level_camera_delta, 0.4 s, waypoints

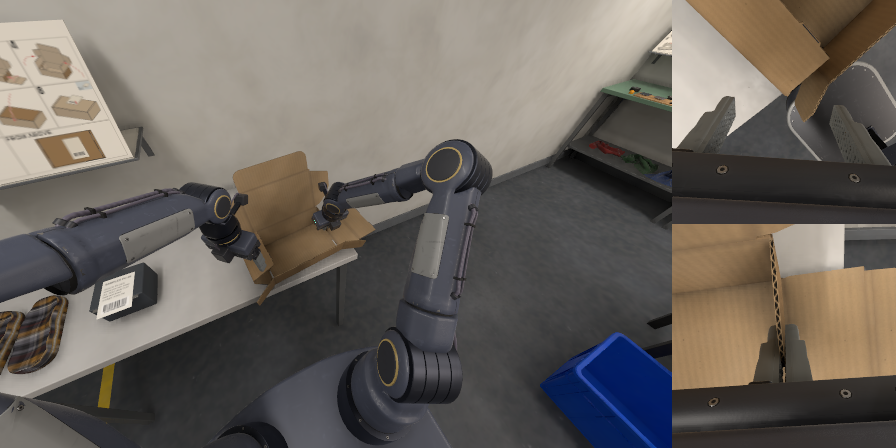R -38 635 563, -20 92 35, 86 0 51, 2. L -233 510 330, 2 100 9, 95 1 -30, 85. Base. Camera 664, 0 74 67, 100 0 0

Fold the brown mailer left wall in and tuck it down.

R500502500500500500501 L525507517499527496519 B500500500
